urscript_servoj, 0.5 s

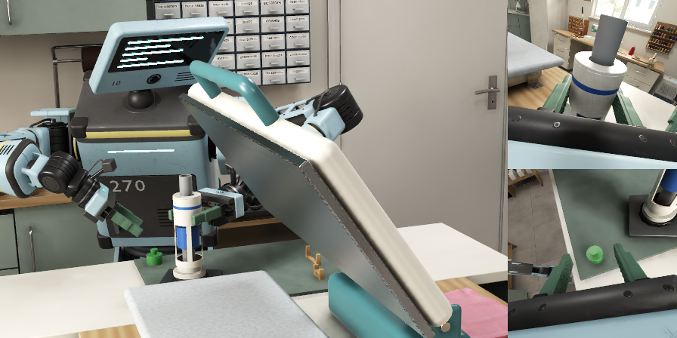R joints 124 32 -94 103 -55 46 -43, 472 33 100, -13 76 -64, 98 17 1, 63. L joints -28 129 40 118 131 31 152, 609 162 159, 77 -63 -6, -64 -77 0, 57. Torso joints 371. Camera 2248 371 622, -98 -4 -22, -3 100 -3
servoj([2.1703, 0.5617, -1.6427, 1.7932, -0.9558, 0.8022, -0.7590]) # right
rq_move(110) # right
servoj([-0.4953, 2.2527, 0.6906, 2.0520, 2.2817, 0.5405, 2.6478]) # left
rq_move(123) # left
set_torso([0.371])

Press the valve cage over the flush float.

servoj([-0.5054, 2.2582, 0.6988, 2.0365, 2.2736, 0.5299, 2.6594]) # left
rq_move(147) # left
